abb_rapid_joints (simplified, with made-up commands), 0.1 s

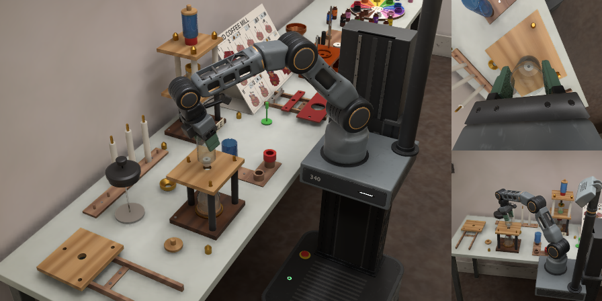R joints 36 34 70 -5 95 -14, 439 -290 1104, -32 12 -94, 36 93 0, 52. Torso joints 524. Base. Camera 1568 478 2006, -70 -44 -57, -51 86 -3
MoveAbsJ [35.5,33.8,70.4,-4.9,95.2,-14.1], v10, fine, tool0;
g_MoveTo 52.1;
Set_torso [523.8];
Set_base [0.0,0.0,0.0];

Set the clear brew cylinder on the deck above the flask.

MoveAbsJ [35.7,34.0,71.7,-4.9,93.8,-14.1], v60, fine, tool0;
g_MoveTo 48.1;
Set_base [-0.2,0.0,0.0];
